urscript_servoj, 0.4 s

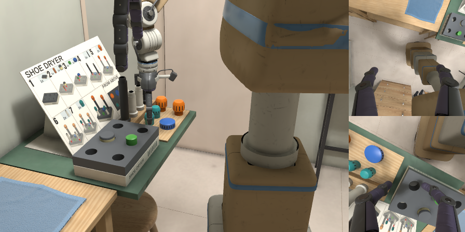R joints 66 44 -110 93 -53 -19 38, 315 -325 114, 0 0 -100, -13 99 0, 65, tips 0 -41 146, 0 41 147. L joints 128 36 -90 134 -84 37 -80, 266 222 502, 0 0 -100, 0 -100 0, 126, tips 0 75 146, 0 -74 147. Torso joints 666. Base. Camera 170 769 666, 5 -89 -45, -100 -6 -1
servoj([1.1519, 0.7684, -1.9185, 1.6272, -0.9302, -0.3361, 0.6715]) # right
rq_move(123) # right
set_thumb([0.000, -0.041, 0.146]) # right
set_index([0.000, 0.041, 0.147]) # right
servoj([2.2364, 0.6361, -1.5735, 2.3436, -1.4617, 0.6537, -1.3961]) # left
rq_move(0) # left
set_thumb([0.000, 0.075, 0.146]) # left
set_index([0.000, -0.074, 0.147]) # left
set_torso([0.666])
set_base([0.000, 0.000, 0.0000])

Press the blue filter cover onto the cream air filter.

servoj([1.0867, 0.9765, -1.9710, 1.5929, -0.7553, -0.2831, 0.4226]) # right
rq_move(122) # right
set_thumb([0.000, -0.042, 0.147]) # right
servoj([2.2351, 0.6348, -1.5752, 2.3418, -1.4623, 0.6517, -1.3975]) # left
set_base([0.000, 0.000, -0.0002])
